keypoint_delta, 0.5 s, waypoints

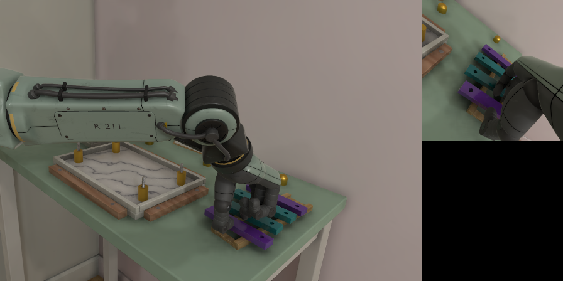R 78 346 541, 0 100 0, 68 0 73, 15, tips 22 32 128, 23 80 130, 8 52 89, -14 48 80. Camera 1228, 3 33 94, 100 -9 0

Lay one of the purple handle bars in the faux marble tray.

R500502500506500506494500494t500504500i500492500m500500500r500500500
